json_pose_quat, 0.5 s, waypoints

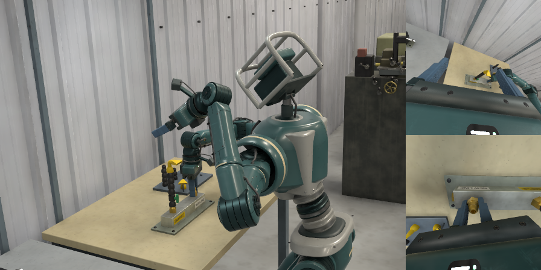R 415 -28 67, 1 0 -100, -24 97 0, 23. L 260 338 447, 87 -21 -46, -8 -96 28, 110. Base. Camera -496 1464 790, 48 -83 -27, -87 -48 -5
{"right": {"position": [0.415, -0.028, 0.067], "rotation": [0.003, -0.122, 0.992, 0.001], "gripper": 0.023}, "left": {"position": [0.260, 0.338, 0.447], "rotation": [0.142, 0.853, 0.036, 0.502], "gripper": 0.110}, "base": [0.000, 0.000, 0.000]}

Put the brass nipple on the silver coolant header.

{"right": {"position": [0.415, -0.027, 0.067], "rotation": [0.003, 0.127, 0.992, 0.000], "gripper": 0.000}}
